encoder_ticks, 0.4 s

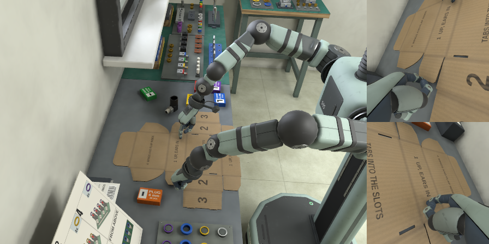R joints 108 16 47 78 36 -9 -49, 585 -95 22, -20 -9 -98, 86 45 -22, 0, tips 27 65 79, 24 89 103, 5 34 54, -8 32 50. L joints 117 20 25 80 19 -20 -48, 584 209 28, -23 12 -97, -86 45 26, 0, tips 27 -66 79, 19 -88 103, 4 -34 54, -8 -31 50. Torso joints 654. Base. Camera 585 908 936, 2 -76 -66, -100 -6 3
3277,2228,2585,2933,2454,1940,1495,0,27,65,79,24,89,103,5,34,54,-8,32,50,3381,2281,2329,2963,2260,1826,1502,0,27,-66,79,19,-88,103,4,-34,54,-8,-31,50,654,0,0,2048

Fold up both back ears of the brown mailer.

3263,2210,2577,2906,2464,1916,1490,0,27,65,79,26,99,99,5,34,54,-8,32,49,3415,2264,2340,2970,2273,1798,1517,0,27,-65,79,29,-97,99,4,-34,54,-8,-31,50,654,0,0,2048
